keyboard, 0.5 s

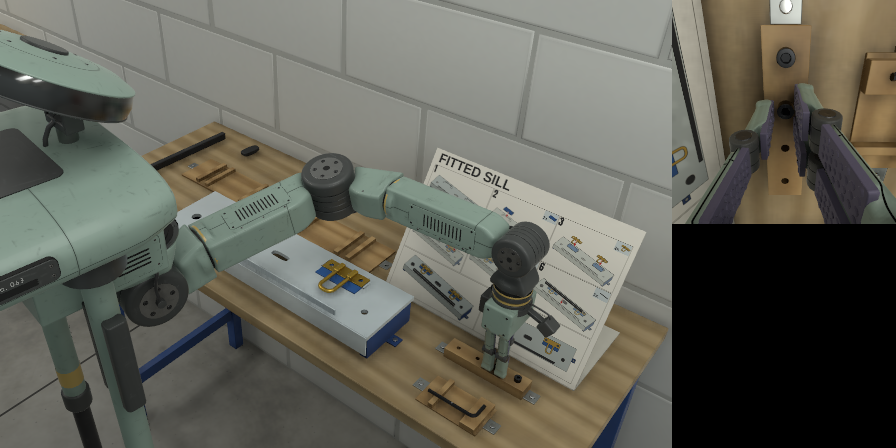R 290 933 888, 0 100 0, -65 0 -76, 15. Base. Camera 976, 0 59 81, 100 -1 0

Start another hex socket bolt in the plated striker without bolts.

> x15
